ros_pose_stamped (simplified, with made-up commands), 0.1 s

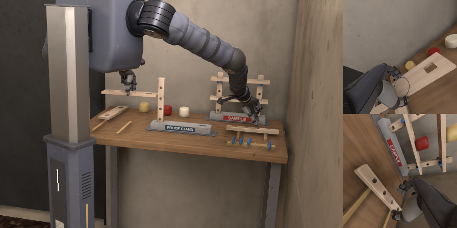R 719 -291 63, 22 -46 -86, 90 43 0, 51, tips 15 14 124, 24 79 126, 6 79 125, -10 41 66, -21 39 59. L 541 330 133, 0 0 -100, -91 -42 0, 52, tips 15 -13 124, 24 -80 125, 8 -80 125, -10 -43 56, -22 -42 51. Base. Camera -997 -1102 585, 77 58 -26, 61 -79 3
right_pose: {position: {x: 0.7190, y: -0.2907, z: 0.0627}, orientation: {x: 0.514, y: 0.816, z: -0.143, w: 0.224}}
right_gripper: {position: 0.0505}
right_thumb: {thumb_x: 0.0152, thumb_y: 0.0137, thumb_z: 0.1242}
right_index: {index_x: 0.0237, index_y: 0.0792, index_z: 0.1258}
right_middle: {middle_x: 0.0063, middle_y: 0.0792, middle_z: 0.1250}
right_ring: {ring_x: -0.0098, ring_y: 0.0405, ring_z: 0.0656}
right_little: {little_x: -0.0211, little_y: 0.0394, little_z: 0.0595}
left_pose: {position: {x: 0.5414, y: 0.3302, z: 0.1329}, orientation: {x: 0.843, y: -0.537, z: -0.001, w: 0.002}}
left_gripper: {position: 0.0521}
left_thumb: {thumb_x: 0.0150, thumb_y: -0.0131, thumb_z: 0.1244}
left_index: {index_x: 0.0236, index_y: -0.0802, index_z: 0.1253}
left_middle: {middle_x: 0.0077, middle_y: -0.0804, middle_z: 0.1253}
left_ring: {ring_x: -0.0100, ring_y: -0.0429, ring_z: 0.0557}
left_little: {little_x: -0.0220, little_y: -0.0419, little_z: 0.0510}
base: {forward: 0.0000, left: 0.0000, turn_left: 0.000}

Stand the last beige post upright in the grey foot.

right_pose: {position: {x: 0.7184, y: -0.2918, z: 0.0615}, orientation: {x: 0.514, y: 0.815, z: -0.142, w: 0.224}}
right_gripper: {position: 0.0458}
right_thumb: {thumb_x: 0.0152, thumb_y: 0.0177, thumb_z: 0.1242}
right_index: {index_x: 0.0237, index_y: 0.0742, index_z: 0.1248}
right_middle: {middle_x: 0.0063, middle_y: 0.0752, middle_z: 0.1250}
right_ring: {ring_x: -0.0099, ring_y: 0.0406, ring_z: 0.0658}
right_little: {little_x: -0.0215, little_y: 0.0393, little_z: 0.0589}
left_pose: {position: {x: 0.5412, y: 0.3301, z: 0.1334}, orientation: {x: 0.843, y: -0.537, z: -0.001, w: 0.002}}
left_gripper: {position: 0.0375}
left_thumb: {thumb_x: 0.0170, thumb_y: -0.0434, thumb_z: 0.1182}
left_index: {index_x: 0.0218, index_y: -0.0654, index_z: 0.1233}
left_middle: {middle_x: 0.0073, middle_y: -0.0655, middle_z: 0.1214}
left_ring: {ring_x: -0.0103, ring_y: -0.0423, ring_z: 0.0559}
left_little: {little_x: -0.0214, little_y: -0.0415, little_z: 0.0509}
